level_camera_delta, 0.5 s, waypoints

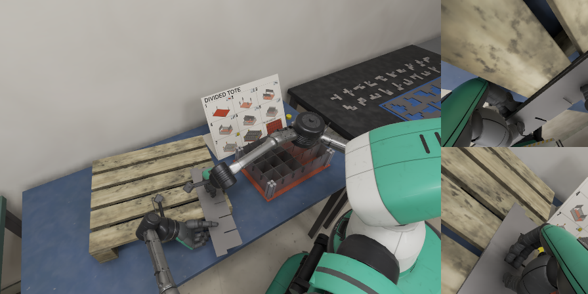R -39 739 483, 4 100 -7, -35 7 93, 13, tips 15 33 124, 23 61 125, 6 61 125, -10 40 66, -21 39 59. L -25 756 359, 98 0 18, 0 -100 0, 0, tips 15 -39 124, 24 -51 125, 6 -52 125, -10 -41 57, -21 -41 52. Base. Camera 858, 0 72 69, 100 1 0

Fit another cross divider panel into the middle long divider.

R500500500500500500499t500501500i500499500m500499500r500500500l500500499 L500500501500500500500t502484494i497509496m499507496r500498499l500499499 B500500500
